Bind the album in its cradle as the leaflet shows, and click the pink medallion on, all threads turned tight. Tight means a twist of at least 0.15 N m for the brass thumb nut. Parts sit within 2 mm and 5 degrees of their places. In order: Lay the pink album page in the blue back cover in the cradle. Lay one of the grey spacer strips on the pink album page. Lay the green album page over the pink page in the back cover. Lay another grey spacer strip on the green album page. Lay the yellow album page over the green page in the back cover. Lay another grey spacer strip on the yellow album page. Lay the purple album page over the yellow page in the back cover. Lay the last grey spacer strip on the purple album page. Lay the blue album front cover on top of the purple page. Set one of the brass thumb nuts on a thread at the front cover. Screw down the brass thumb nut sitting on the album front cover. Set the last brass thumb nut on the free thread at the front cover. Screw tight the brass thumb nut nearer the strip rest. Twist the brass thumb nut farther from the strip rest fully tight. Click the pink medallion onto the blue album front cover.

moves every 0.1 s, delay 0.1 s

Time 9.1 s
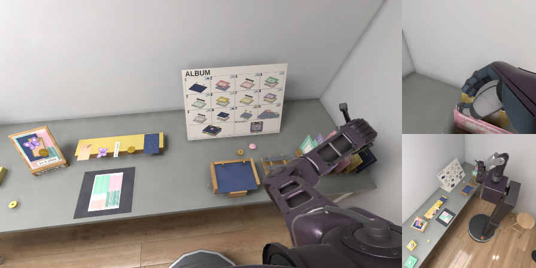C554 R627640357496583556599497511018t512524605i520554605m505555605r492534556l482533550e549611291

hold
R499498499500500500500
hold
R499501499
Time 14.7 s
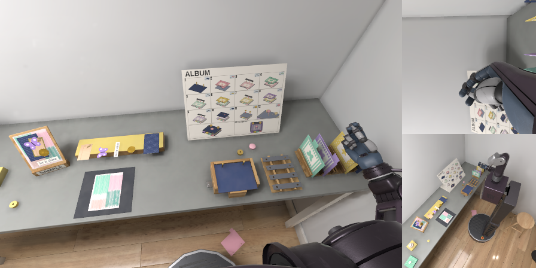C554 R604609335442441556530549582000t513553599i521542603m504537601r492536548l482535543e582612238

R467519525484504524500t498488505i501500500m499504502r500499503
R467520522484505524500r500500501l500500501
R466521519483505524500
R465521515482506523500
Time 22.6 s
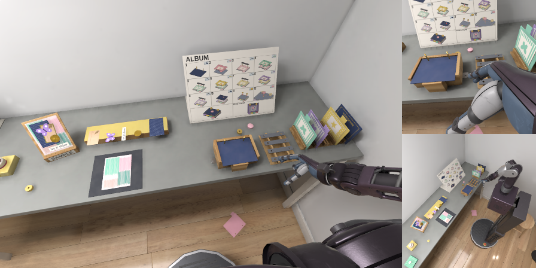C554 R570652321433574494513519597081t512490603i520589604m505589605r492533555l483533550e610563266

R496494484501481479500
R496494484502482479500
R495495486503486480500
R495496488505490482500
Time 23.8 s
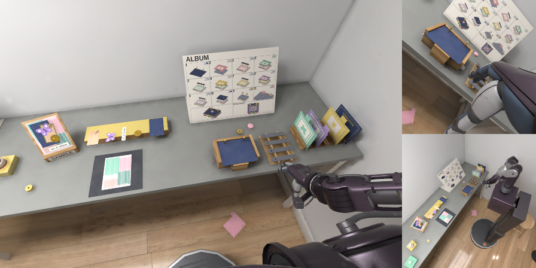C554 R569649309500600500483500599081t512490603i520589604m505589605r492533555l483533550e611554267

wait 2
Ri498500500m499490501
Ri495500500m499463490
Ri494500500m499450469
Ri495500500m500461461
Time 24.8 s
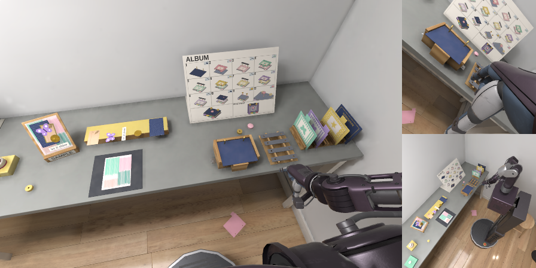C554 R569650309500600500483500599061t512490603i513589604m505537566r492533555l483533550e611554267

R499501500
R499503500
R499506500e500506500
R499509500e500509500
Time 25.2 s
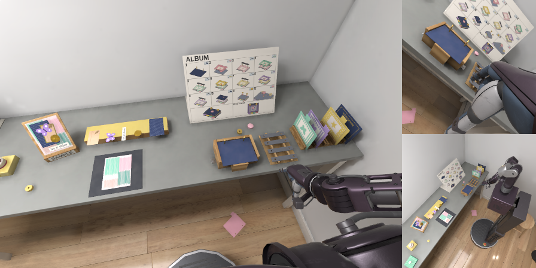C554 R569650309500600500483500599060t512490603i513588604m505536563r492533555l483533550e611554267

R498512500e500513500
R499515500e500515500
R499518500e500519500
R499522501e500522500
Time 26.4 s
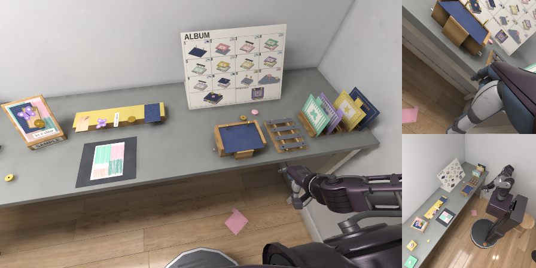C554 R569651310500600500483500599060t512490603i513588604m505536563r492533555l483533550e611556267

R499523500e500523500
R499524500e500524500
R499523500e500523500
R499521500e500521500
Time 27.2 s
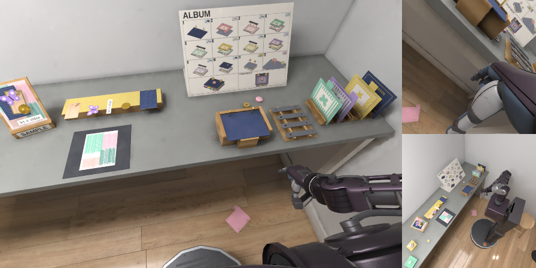C554 R569651309500600500483500599060t512490603i513588604m505536563r492533555l483533550e611554267

R499523500e500523500
R499521500e500522500
R499522500e500522500
R499520500e500520500
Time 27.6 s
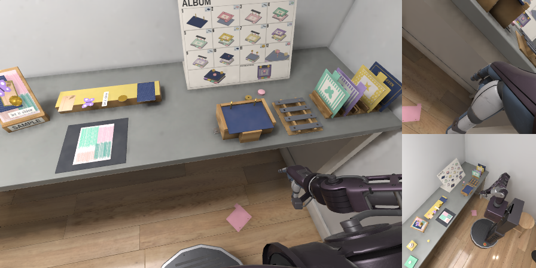C554 R569651309500600500483500599060t512490603i513588604m505536563r492533555l483533550e611554267

R499519500e500519500
R499519500e500519500
R499518500e500519500
R499520500e500520500
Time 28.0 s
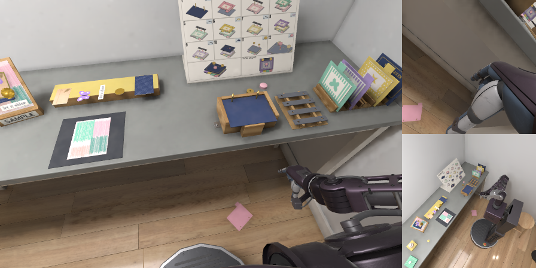C554 R569652309500600500483500599060t512490603i513588604m505536563r492533555l483533550e611555267

R499518500e500518500
R499517500e500517500
R500516500e500517500
R500521500e500521500
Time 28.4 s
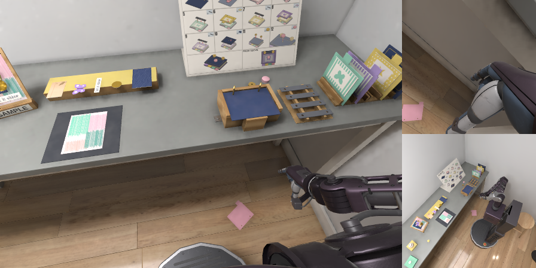C554 R569652309500600500483500599060t512490603i513588604m505536563r492533555l483533550e611555267

R499521500e500521500
R499518500e500518500
R499516500e500517500
R499519500e500520500
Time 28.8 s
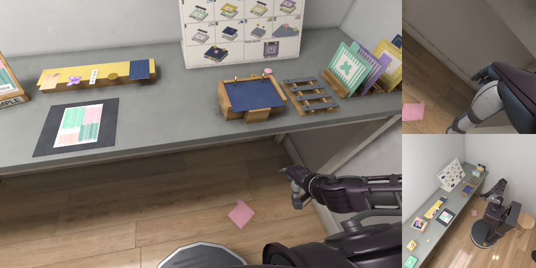C554 R569652309500600500483500599060t512490603i513588604m505536563r492533555l483533550e611555267

R499522500e500522500
R499520500e500520500
R499518500e500519500
R499521500e500521500
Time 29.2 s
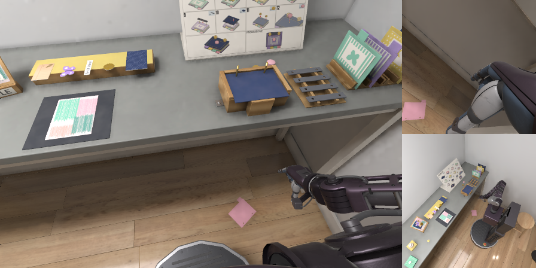C554 R569651309500600500483500599060t512490603i513588604m505536563r492533555l483533550e611555267

R500520500e500520500
R500519500e501518500
R499516500e501516500
R499514500e500514501
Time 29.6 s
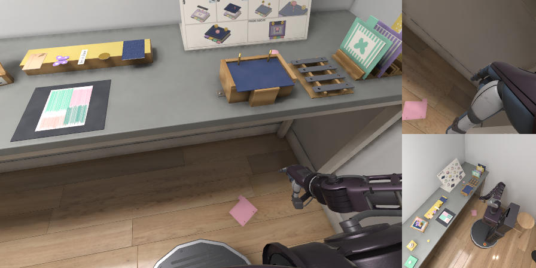C554 R569651309500600500483500599060t512490603i513588604m505536563r492533555l483533550e611554267

R499511500e500512500
R499508500
R499504500
hold
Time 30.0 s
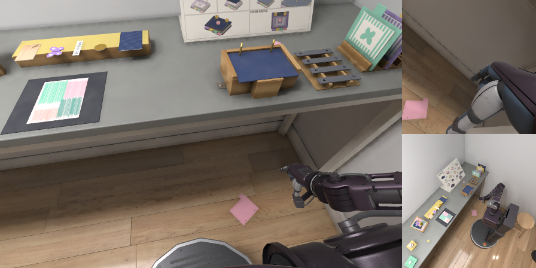C554 R569649310500600500483500599060t512490603i513588604m505536563r492533555l483533550e611553267

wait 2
R500501500
R500503500e499504501
R499506500
R499510500e500510500
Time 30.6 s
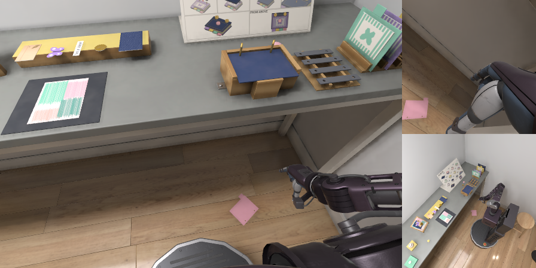C554 R569650309500600500483500599060t512490603i513588604m505536563r492533555l483533550e611554267

R499513501e500514500
R499516500e500517500
R500519500e500519500
R500522500e500522500
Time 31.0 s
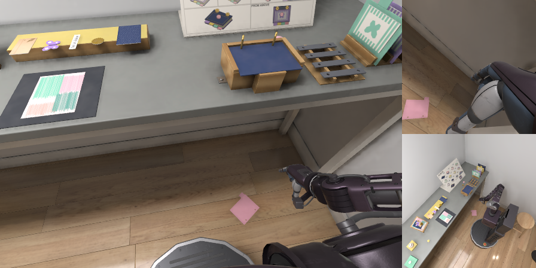C554 R569650309500600500483500599060t512490603i513588604m505536563r492533555l483533550e611554267

R499525500e500525500
R499527500e500528500
R499527500e500527500
R499525500e500525500
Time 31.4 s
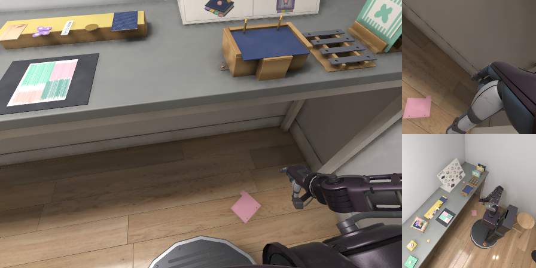C554 R569651309500600500483500599060t512490603i513588604m505536563r492533555l483533550e611555267

R500522500e500523500
R500522500e500523500
R499522500e500523500
R499523500e500524500
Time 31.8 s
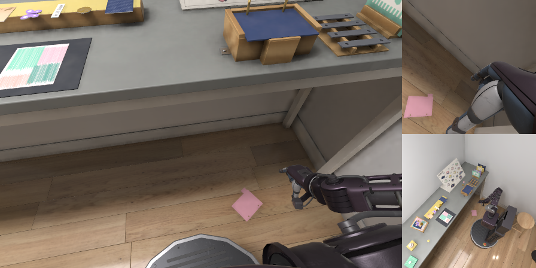C554 R569651309500600500483500599060t512490603i513588604m505536563r492533555l483533550e611555267

R500524500e500525500
R500525500e500525500
R499522500e500523500
R499522500e500523500
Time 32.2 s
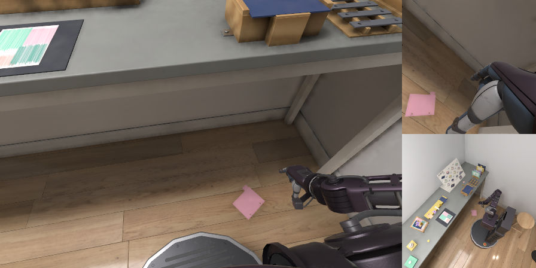C554 R569651309500600500483500599060t512490603i513588604m505536563r492533555l483533550e611557267

R499523500e500524500
R500525500e500525500
R500525500e500525500
R500523500e500523500
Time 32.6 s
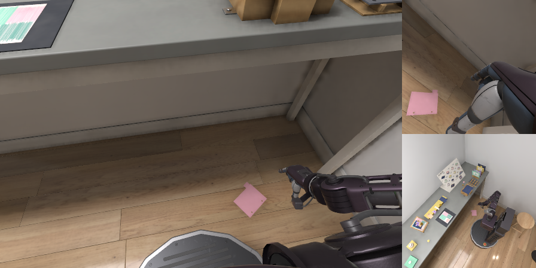C554 R569651309500600500483500599060t512490603i513588604m505536563r492533555l483533550e611557267

R499521500e500521500
R499518500e500519500
R500520500e500520500
R500520500e500520500
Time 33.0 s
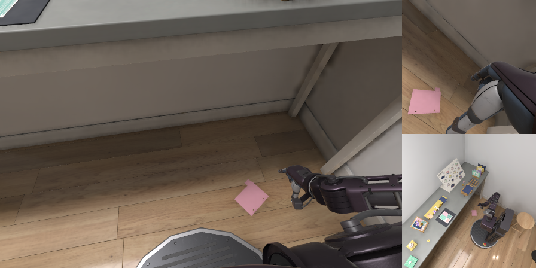C554 R569651309500600500483500599060t512490603i513588604m505536563r492533555l483533550e611556267

R499519500e500520500
R499520500e500521500
R500521500e500522500
R500522500e500522500
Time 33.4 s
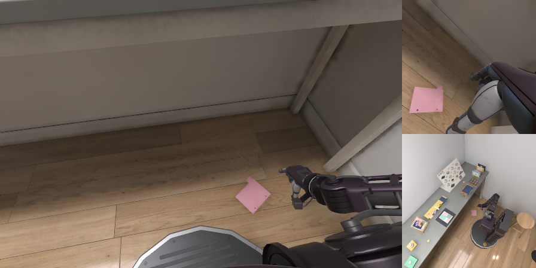C554 R569651309500600500483500599060t512490603i513588604m505536563r492533555l483533550e611556267

R499520500e500521500
R499521500e500521500
R500519500e500520500
R500520500e500520500
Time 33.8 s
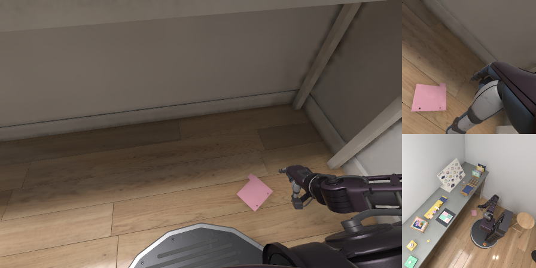C554 R569651309500600500483500599060t512490603i513588604m505536563r492533555l483533550e611556267

R500519500e500519500
R500517500e500518500
R500520500e500521500
R499523500e500523500
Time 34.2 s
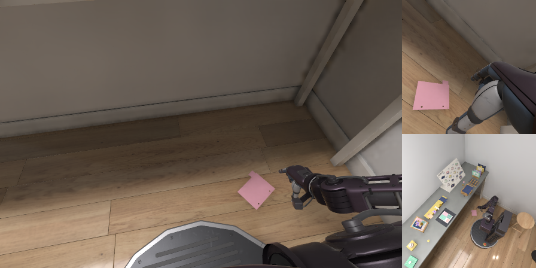C554 R569651309500600500483500599060t512490603i513588604m505536563r492533555l483533550e611556267

R499521500e500522501
R500519500e500520500
R500521500e500521500
R500518500e500519500
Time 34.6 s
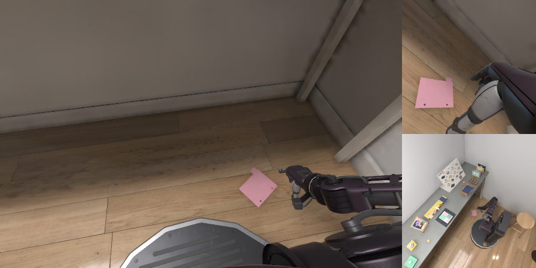C554 R569651309500600500483500599060t512490603i513588604m505536563r492533555l483533550e611556267

R500517500e500518500
R500516500e501516500
R499513500e500514501
R499510500
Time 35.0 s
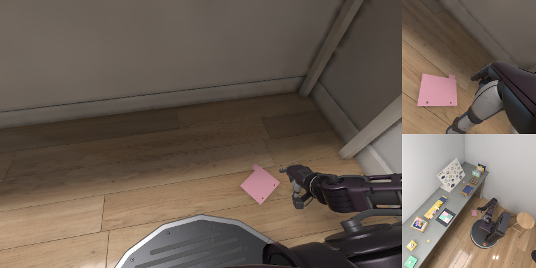C554 R569650309500600500483500599060t512490603i513588604m505536563r492533555l483533550e612554267

R500506500
R500504500
hold
hold
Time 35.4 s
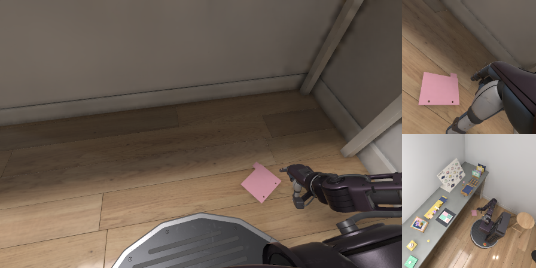C554 R569650309500600500483500599060t512490603i513588604m505536563r492533555l483533550e612554267

hold
R500505507500504501500t500507501i499493501
R499511514500508502500t501511497i500488495
R500521521501514504500t500512495i500488493
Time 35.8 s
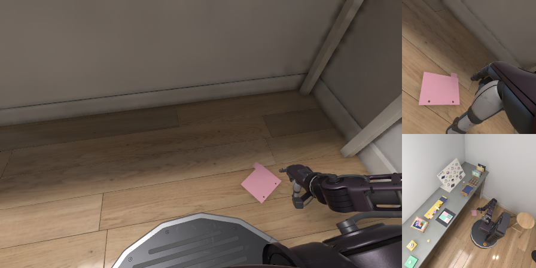C554 R569651310499600500485500599058t512491604i513587605m505536563r492533555l483533550e612556267

R500527525501520506500t500512489i500491489
R499531530501525506500t500511489i500492489
R497530531501526504500t500509498i500493499m500500499r500500499l500500499
R494528532500526501500t500500498i500498496m500501500r500501500l499500500
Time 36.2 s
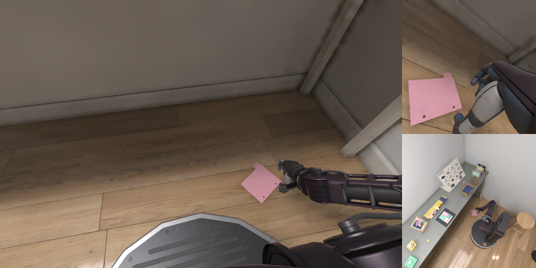C554 R569661321492600502512499599034t513507595i513571595m505536562r492533555l483533550e609571268

R491527533499527499500t500504499i501496499l500500499
R488525535498527497500t501515495i502486494m500500498r500501498l500501498
R486523534497526495500t500501497i500502499m501500500r500500501l501500500
R486523534497525495500i499504499m500500501l500500501
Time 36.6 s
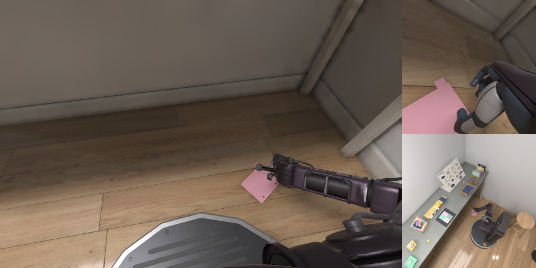C554 R565673334493600503548500588024t513514593i514564592m505537562r492534555l482533549e597591273

R487522531497523495500m500500501r500500501e452533526
R490520521498515496500e463522520
R495516510499507497500
R499509503
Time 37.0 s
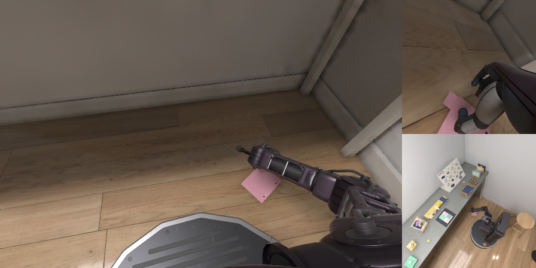C554 R561682346499600500572501569028t513511591i513568591m505537562r492534555l482533550e579604282

Rr500499500
R500500500501500500500
hold
hold
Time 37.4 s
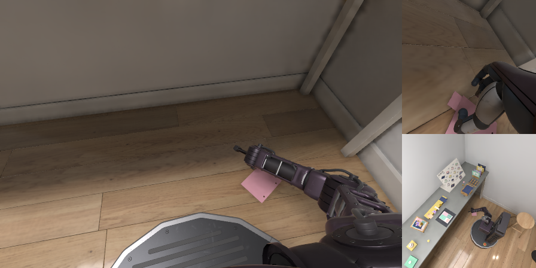C554 R560684347500600500574500568029t513511591i513568591m505537562r492534555l482533550e577605283

hold
hold
R501499500
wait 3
R500507500
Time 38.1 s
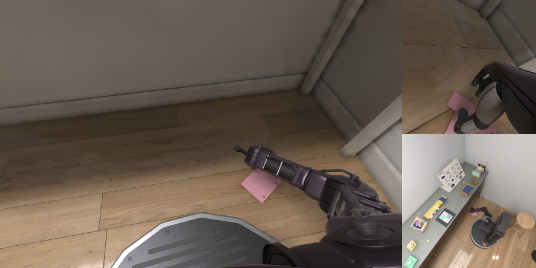C554 R560684347500600500574500568029t513511591i513568591m505537562r492533555l482533550e577605283

R500514500
R499518500
R499517501
R499514501
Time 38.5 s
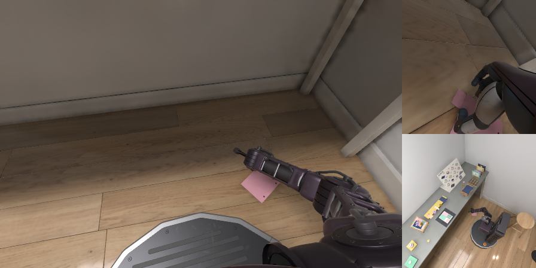C554 R560689347500600500574500568029t513511591i513568591m505537562r492533555l482533550e574607283

R500509500
R500504500
hold
hold
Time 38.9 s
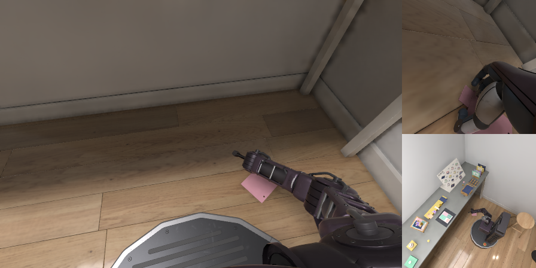C554 R560693347500600500574500568029t513511591i513568591m505537562r492533555l482533550e570609283

Rt501504500i501494500
Rt502513499i502488500
Ri501488500
Rt500501500i500499500
Rt500501499i500499499m500500498r500500498l500500498
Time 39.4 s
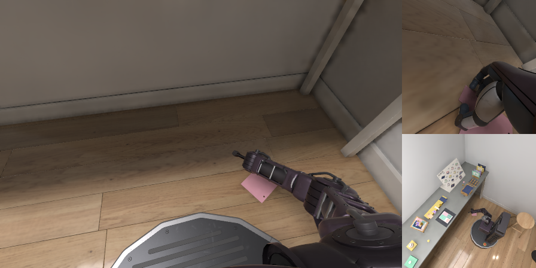C554 R560693347500600500574500568015t514520591i514558592m505537562r492533555l482533550e570609283

Rm500500497l501500498
Rt500504499i501496499r500500497
Rt500505499i501495499m500500497l501501498
Rm500500497r500500498
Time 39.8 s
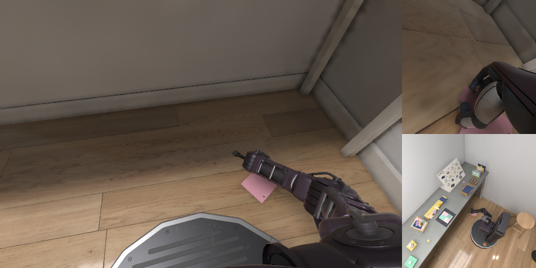C554 R560693347500600500574500568015t514520590i514558591m505537560r492533553l482533548e570609283

Rr500500498l500500498
Rt500506498m500500497r500500498l500500498
Rr500500498
Rm500500498r500500498l500500498
R500497500m500500498r500501498
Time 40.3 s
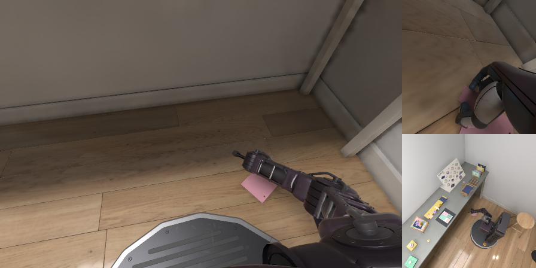C554 R560693347500600500574500568015t514520591i514558591m505537556r492533550l482533545e570609283

R500494500
R500492500
R500490500i501494498m500501499r499501499l500501499
R500488500
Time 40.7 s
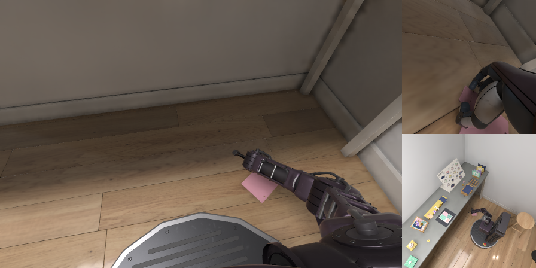C554 R560691347500600500574500568015t514520590i514558592m505537554r492534549l482533544e572608283

R500487500
R500487500
R500488499r500501499l500501499
hold
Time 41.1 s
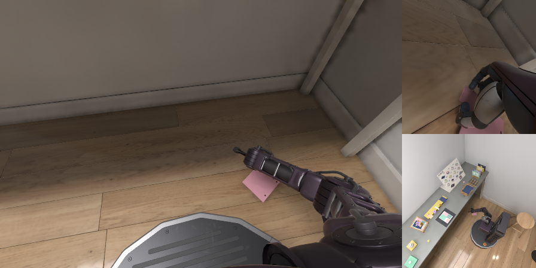C554 R560686347500600500574500568015t514520591i515558592m505538553r491535548l482534543e575606283

R500497500
hold
hold
R501492496500497500500
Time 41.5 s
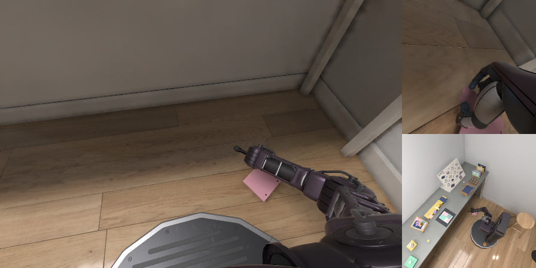C554 R560684347500600500574500568015t514520591i515558592m505538553r491536547l482535542e576606283

R501483491500493500500e521487496
R503477482500486500500
R504476475499480500500
R505475470499476500500
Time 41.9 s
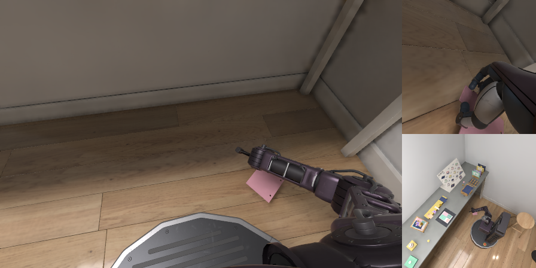C554 R561679344500600500566500575015t514520591i515558592m505538553r491536547l482535542e584601280

R504475470500475501500
R503474469500475501500
R503474469499476500500t501505498
R503473469499476500500
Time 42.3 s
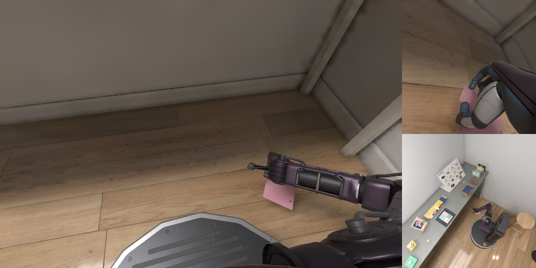C554 R562667329500600500533500595015t514520591i515558592m505538553r491536547l482535542e602584272

R502472469500476500500
R502471468500476500500
R501471469500477500500
R501476474500482500500
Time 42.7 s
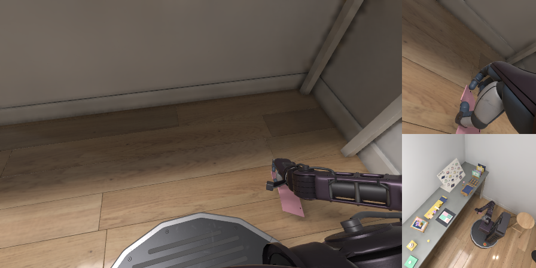C554 R563657318500600500503500600015t515520590i515557591m505538553r491536547l482535542e608570269

R501484481500488501500t500504499i500497499
R501493490499494501500t500503500i500498500
Rt499497502i499501502m500499509r500498509l501498508
Rt499498502i499503502r500498508l501498507
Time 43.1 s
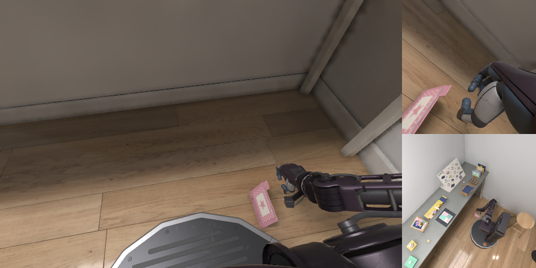C554 R564649310500600500484500599006t515526589i515552590m505538553r491536547l482535542e611557267

R500499501
Rm500500502l500499502
Rm500500501r500500501l500500501
Rt500499500i500501500
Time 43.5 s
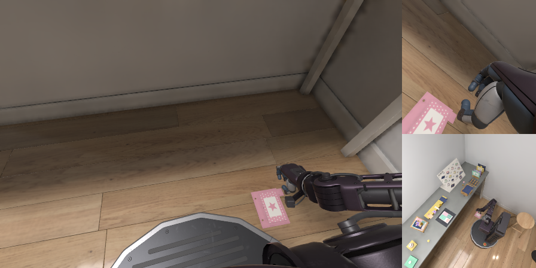C554 R563649310499600500484500599009t514524591i515555592m505536562r492534555l482533550e611557267

R502505501t499488500i499512500
R506514503t499489500
R511525506t499490500
R514535508
R517541509
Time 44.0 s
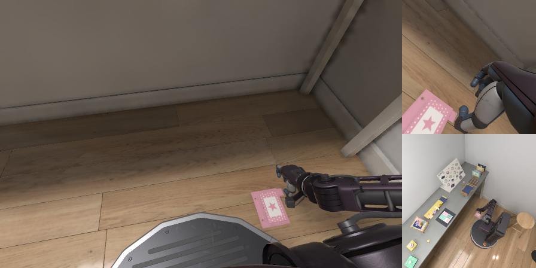C554 R566655311499600499484500599025t513514591i514566592m505536562r492534555l482533550e611561267

R518542510
R518541510501500499500
R518541509
R515536508
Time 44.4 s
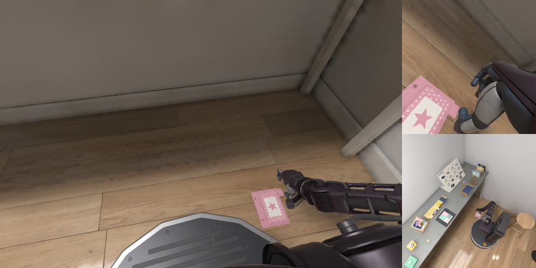C554 R573672315499600500484500599027t513512591i513567592m505536562r492534555l482533550e608574266

R512526506
R507515503
R503506501
hold
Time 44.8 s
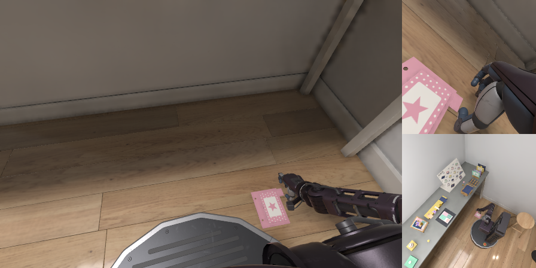C554 R578684317500600500484500599027t513512591i513567592m505536562r492534555l482533550e604584265

hold
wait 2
R500506501
R500513501
R499518500
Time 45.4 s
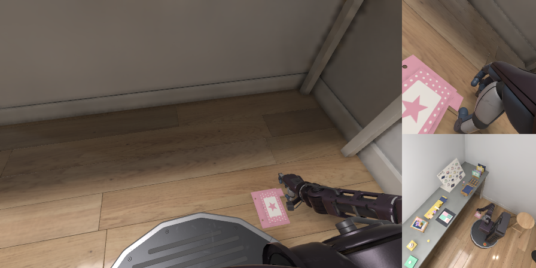C554 R579685318500600500484500599027t513512591i513567592m505536562r492534555l482533550e604585264

R499518500
R500514500
R500509500
hold
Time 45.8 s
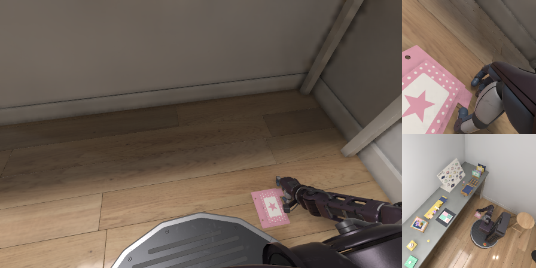C554 R579692318500600500484500599027t513512591i513567592m505536562r492534555l482533550e600592263

R500501500
hold
Rt501511500i501488500
Rt500504500i500498500
